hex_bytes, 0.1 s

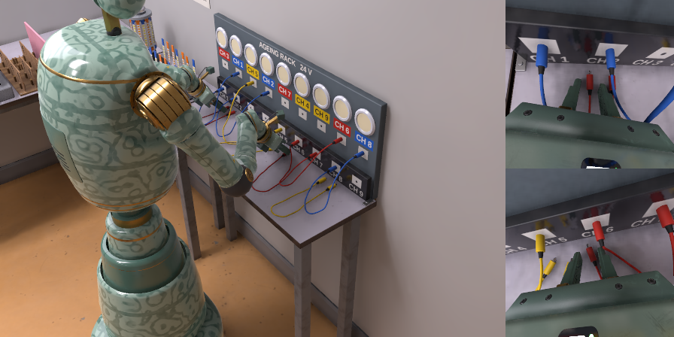R 47 1120 1585, 52 76 38, 59 0 -81, 30. L -178 1129 1895, 59 76 25, 39 0 -92, 32. Base. Camera 1149, -3 60 80, 100 5 0

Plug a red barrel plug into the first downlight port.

7F380581980D8007F1B8680C80181B800800800B46800800800
